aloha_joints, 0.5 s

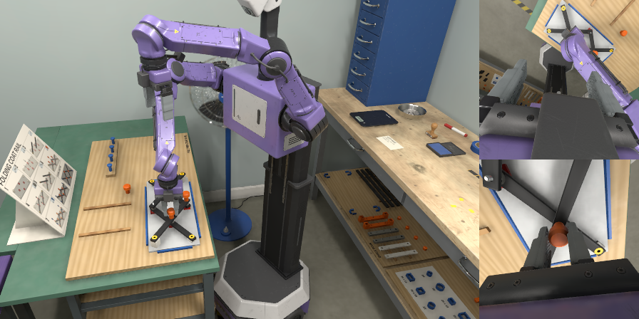R joints 114 -7 39 82 118 55 166, 490 17 94, 0 -1 -100, -85 52 -1, 28. L joints 152 -2 32 56 29 -122 70, 520 75 529, 0 0 -100, 0 -100 0, 94. Torso joints 822. Base. Camera 948 993 1001, -52 -66 -54, -79 61 2
[2.652, -0.032, 0.561, 0.984, 0.501, -2.125, 1.215, 1.00, 1.997, -0.117, 0.678, 1.439, 2.064, 0.967, 2.905, 0.30, 0.822, 0.000, 0.000, 0.000]

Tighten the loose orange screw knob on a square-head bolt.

[2.651, -0.032, 0.560, 0.982, 0.502, -2.126, 1.215, 1.00, 1.986, -0.097, 0.693, 1.443, 2.038, 0.969, 2.611, 0.41, 0.822, 0.000, 0.000, 0.000]
